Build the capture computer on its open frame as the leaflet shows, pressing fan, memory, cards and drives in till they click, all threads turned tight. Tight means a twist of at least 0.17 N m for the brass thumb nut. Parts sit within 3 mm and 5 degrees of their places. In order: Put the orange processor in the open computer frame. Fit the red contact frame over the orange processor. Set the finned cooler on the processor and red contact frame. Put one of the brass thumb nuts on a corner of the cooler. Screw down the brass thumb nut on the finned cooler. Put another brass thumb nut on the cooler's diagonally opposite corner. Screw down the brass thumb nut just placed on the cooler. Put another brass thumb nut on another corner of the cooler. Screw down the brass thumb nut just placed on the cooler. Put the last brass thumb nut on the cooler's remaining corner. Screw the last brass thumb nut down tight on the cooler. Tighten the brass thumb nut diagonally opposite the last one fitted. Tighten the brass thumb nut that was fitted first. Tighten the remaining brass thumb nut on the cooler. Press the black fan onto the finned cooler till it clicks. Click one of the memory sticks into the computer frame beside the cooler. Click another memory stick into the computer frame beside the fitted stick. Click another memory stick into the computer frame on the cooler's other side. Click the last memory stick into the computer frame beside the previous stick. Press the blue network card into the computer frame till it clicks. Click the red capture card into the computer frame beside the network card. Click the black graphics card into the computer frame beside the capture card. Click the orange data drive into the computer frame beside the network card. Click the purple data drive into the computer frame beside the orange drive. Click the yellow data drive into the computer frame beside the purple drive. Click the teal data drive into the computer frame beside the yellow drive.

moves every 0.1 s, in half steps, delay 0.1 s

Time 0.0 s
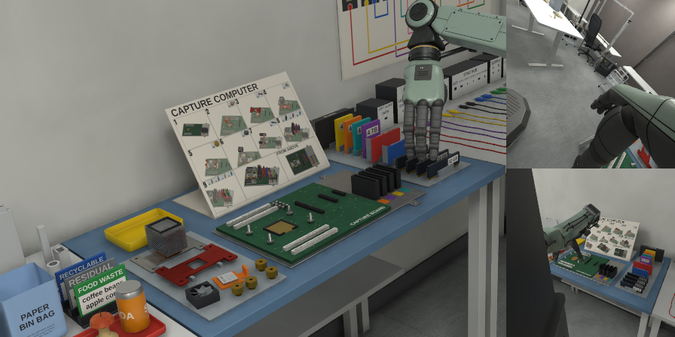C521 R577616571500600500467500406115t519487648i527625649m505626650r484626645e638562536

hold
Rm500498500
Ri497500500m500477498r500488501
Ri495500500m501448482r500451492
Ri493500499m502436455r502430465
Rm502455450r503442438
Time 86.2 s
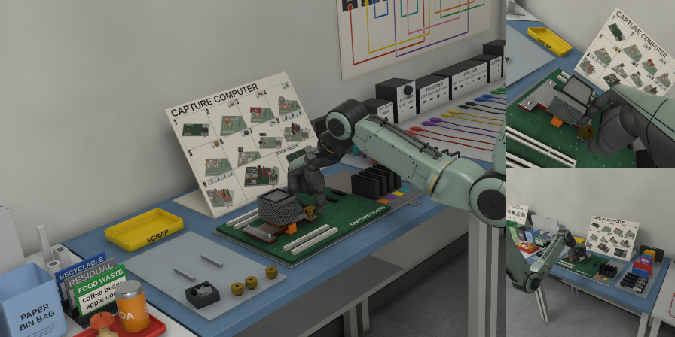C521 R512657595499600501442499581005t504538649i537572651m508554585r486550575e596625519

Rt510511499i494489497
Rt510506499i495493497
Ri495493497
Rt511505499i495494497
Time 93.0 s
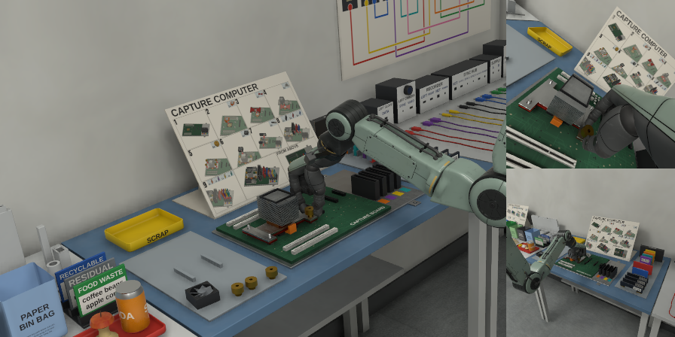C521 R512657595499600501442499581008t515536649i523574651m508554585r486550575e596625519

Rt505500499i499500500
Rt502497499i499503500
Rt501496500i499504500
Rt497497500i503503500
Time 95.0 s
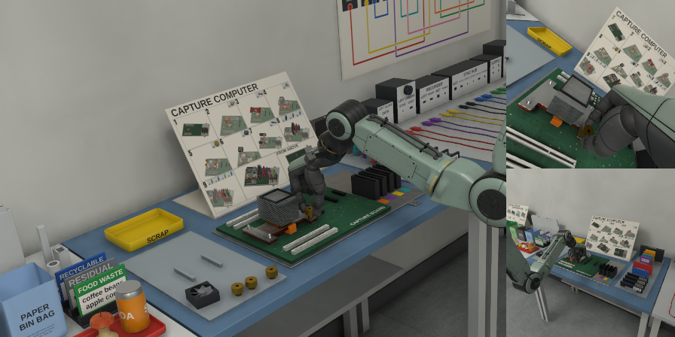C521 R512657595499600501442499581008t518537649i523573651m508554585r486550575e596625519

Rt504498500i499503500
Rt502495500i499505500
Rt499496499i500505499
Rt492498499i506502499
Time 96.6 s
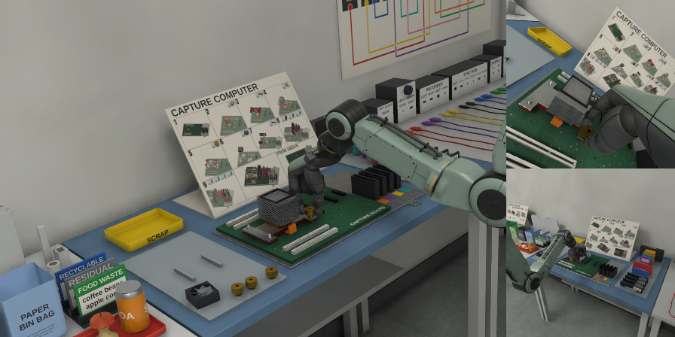C521 R512657595499600501442499581003t509540649i531570651m508554585r486550575e596625519

Rt513510497i494491496
Rt512511497i496490497
R501500498t510512497i498489497
Rt505500500i498501500
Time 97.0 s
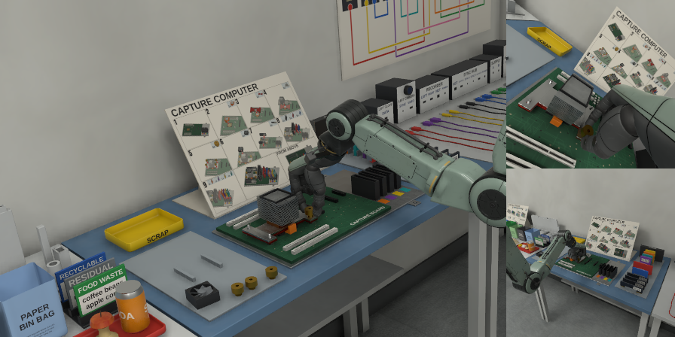C521 R513657595499600501442499581009t519536649i522575651m508554585r486550575e596625519

R498500499t502496500i499503500
Rt500495500i499504500
Rt496497500i504502500
Rt488501500i511499500
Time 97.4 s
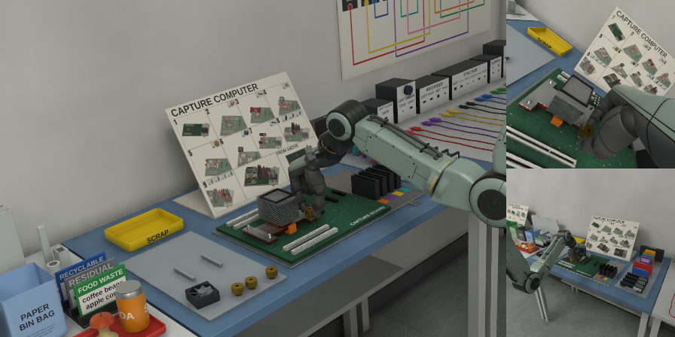C521 R512657595499600501442499581014t521533649i521578651m508554585r486550575e596625518

Rt483506500i515494500
Rt485509499i513492499
Rt494509499i505492499
Rt504510499i498490498
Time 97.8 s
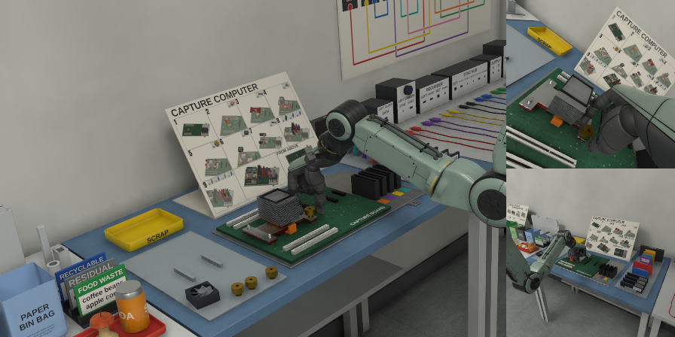C521 R512657595499600501442499581005t503539649i537572650m508554585r486550575e596625518

Rt509511499i494489497
Rt510507500i495492498
Ri495493498
Rt510506499
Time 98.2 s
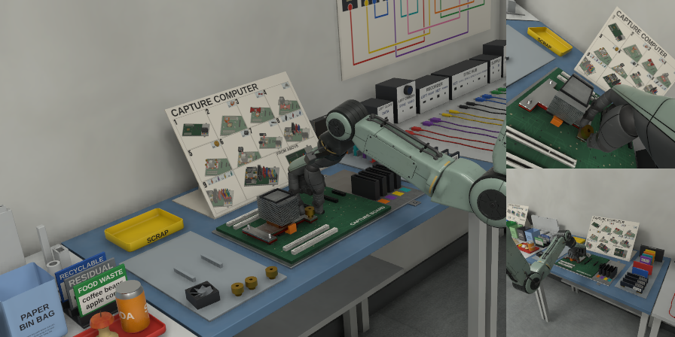C521 R512657595499600501442499581000t507543649i535568650m508554585r486550575e596625519

Rt510506498i494493497
Rt511506498i493493497
Rt512507497i493493496
Rt512509497i494492496
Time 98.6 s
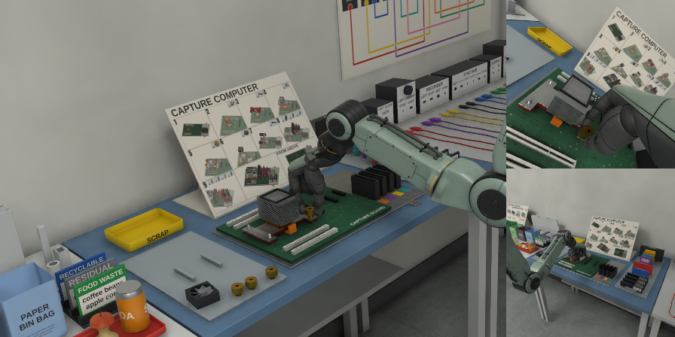C521 R512657595499600501442499581004t511539649i529571651m508554585r486550575e596625519

Rt511510497i495490497
Rt510511497
Rt505500500i497501500
Rt503497500i499503500
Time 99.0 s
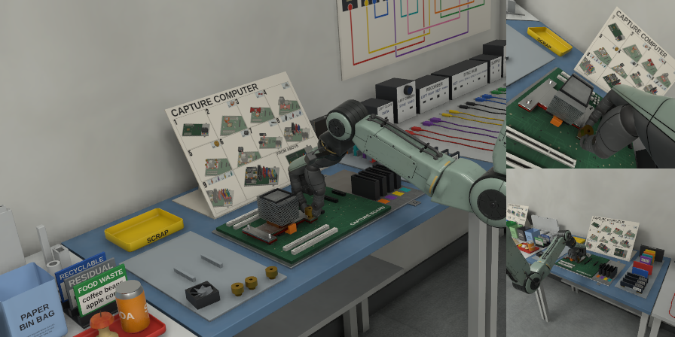C521 R513657595499600501442499581008t520537649i522574651m508554585r486550575e596625519

Rt502496500i499505500
Rt498496499i501503499
Rt491499500i508501500
Rt484504500i514496500
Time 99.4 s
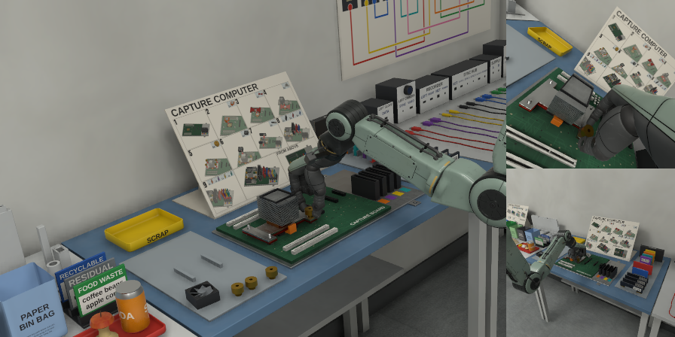C521 R512657595499600501442499581015t520532649i522578650m508554585r486550575e596625518

Rt484508500i515493500
Rt490509499i509492499
Rt500510500i501491499
Rt507511499i495489497
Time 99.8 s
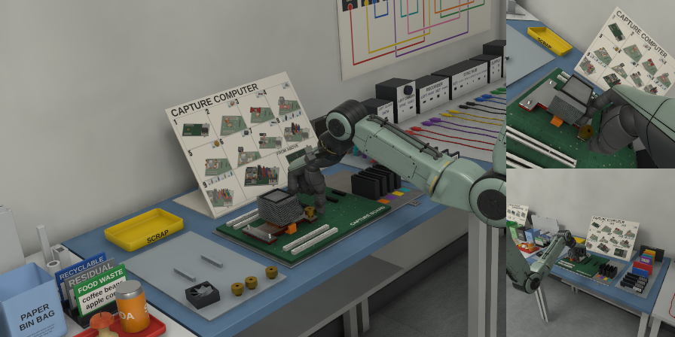C521 R512657595499600501442499581003t503540649i538571650m508554585r486550575e596625518

Rt509511499i493488497
Rt510506500i495492498
Rt510506499i495493497
Rt511506499i495493497
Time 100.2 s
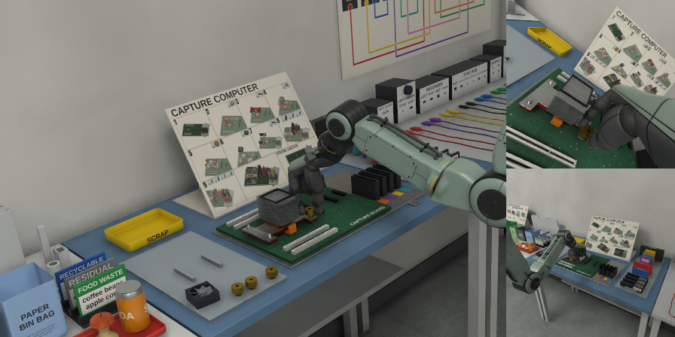C521 R512657595499600501442499581000t506543649i535568651m508554585r486550575e596625519

Rt512506498i494493497
Rt513507498i493493497
Rt513508497i492492496
Rt513510497i493491496
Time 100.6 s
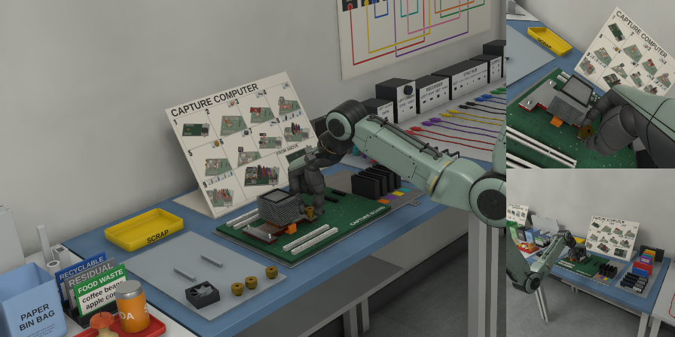C521 R512657595499600501442499581006t511538649i528572651m508554585r486550575e596625519

Rt512511496
Ri499488497
Rt503499500i499501500
Rt501496500i499504500
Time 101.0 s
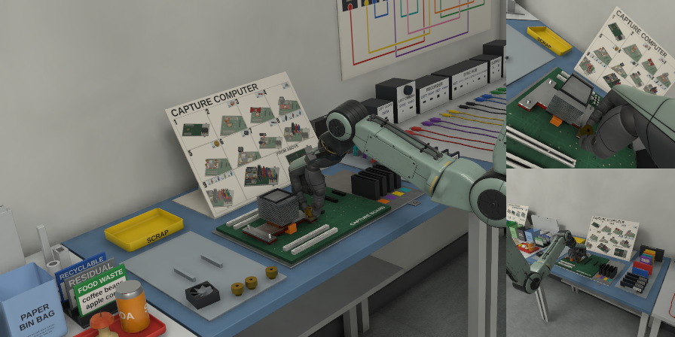C521 R513657595499600501442499581009t522536649i521575651m508554585r486550575e596625519

Rt499496500
Rt494498500i505502500
Rt487502500i512498500
Rt483507500i515494500
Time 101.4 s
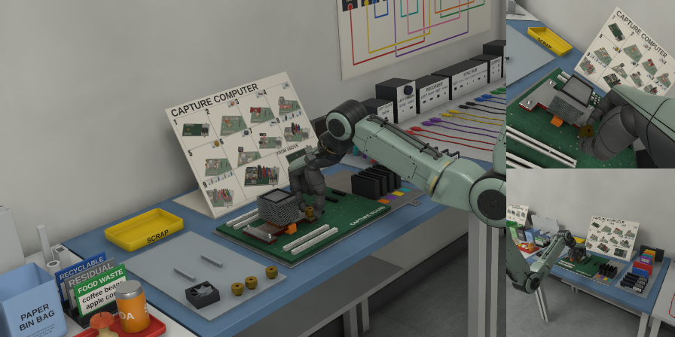C521 R512657595499600501442499581014t518533649i524578651m508554585r486550575e596625518

Rt487509500i512492500
Rt496509499i504492499
Rt505510499i497490498
Rt509511499i493488497
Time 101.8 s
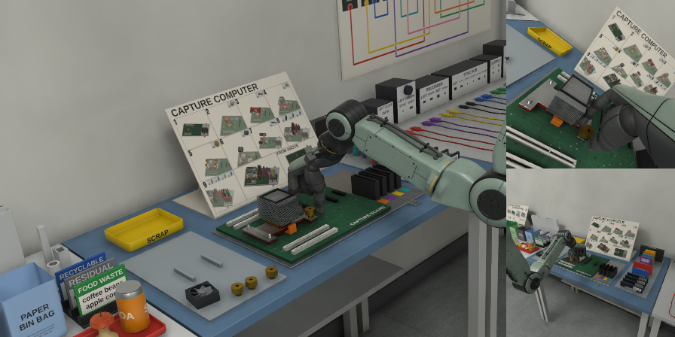C521 R512657595499600501442499581000t504543649i537569650m508554585r486550575e596625519

Rt510506500i495492498
Ri496493498
Rt510506499i495493497
Rt511506498i494493496
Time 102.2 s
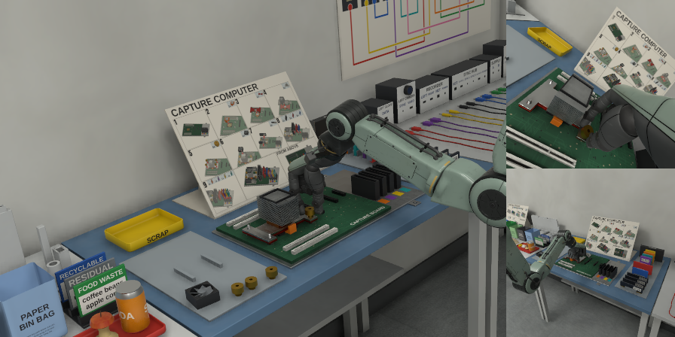C521 R512657595499600501442499581000t507543649i534568651m508554585r486550575e596625519

Rt512506497i494493496
Rt512508497i493492496
Rt512509497i494491497
Rt511510497i495490497
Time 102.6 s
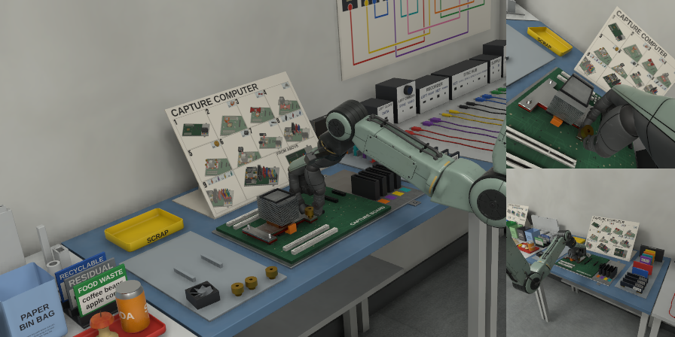C521 R512657595499600501442499581006t514538649i526573651m508554585r486550575e596625519

Rt510511497
Rt505499500i498501500
Rt503497500i499504500
Rt501496500i499505500
